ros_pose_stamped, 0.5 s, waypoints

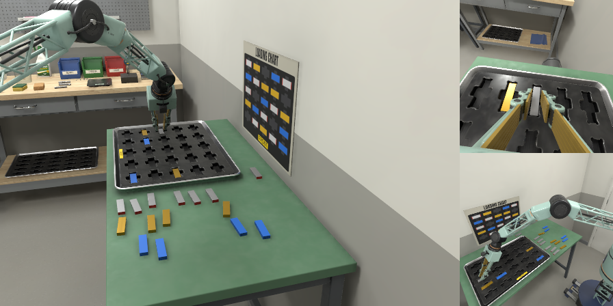R 708 970 47, 0 58 -82, 100 0 0, 26. Base. Camera 534 -812 651, 26 88 -39, 96 -28 0
pose: {position: {x: 0.7078, y: 0.9697, z: 0.0472}, orientation: {x: -0.675, y: -0.673, z: -0.215, w: 0.214}}
gripper: {position: 0.0258}
base: {forward: 0.0000, left: 0.0000, turn_left: 0.000}

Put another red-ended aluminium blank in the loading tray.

pose: {position: {x: 0.7050, y: 0.8858, z: 0.0829}, orientation: {x: -0.676, y: -0.672, z: -0.214, w: 0.214}}
base: {forward: -0.0006, left: 0.0000, turn_left: 0.000}
